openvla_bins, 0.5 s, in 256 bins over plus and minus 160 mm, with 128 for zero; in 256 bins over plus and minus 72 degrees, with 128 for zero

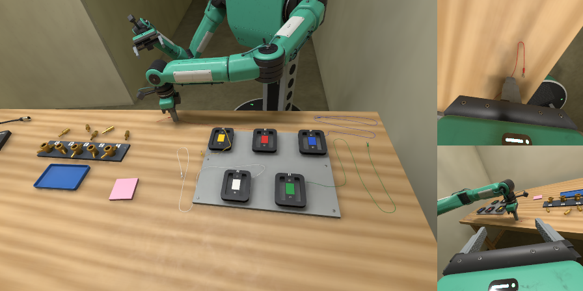R -307 -429 989, 38 75 -54, -90 43 -3, 110. L -180 -114 916, 14 67 73, -7 -73 68, 0. Camera 586, -13 -66 -74

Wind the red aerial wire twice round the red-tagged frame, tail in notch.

128 128 128 128 128 128 255 122 118 119 127 127 127 3
